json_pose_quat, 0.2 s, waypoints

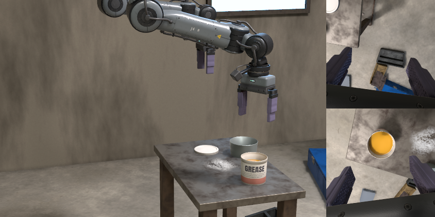R 371 -257 220, 0 0 -100, -50 86 0, 94. L 389 255 265, 0 0 -100, 0 100 0, 94. Camera -313 -1712 678, 25 93 -27, 96 -26 -1
{"right": {"position": [0.371, -0.257, 0.220], "rotation": [0.000, -0.260, 0.966, 0.000], "gripper": 0.094}, "left": {"position": [0.389, 0.255, 0.265], "rotation": [0.000, 0.000, 1.000, 0.000], "gripper": 0.094}}

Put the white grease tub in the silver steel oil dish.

{"right": {"position": [0.371, -0.257, 0.180], "rotation": [0.001, -0.256, 0.967, -0.002]}, "left": {"position": [0.389, 0.255, 0.225]}}
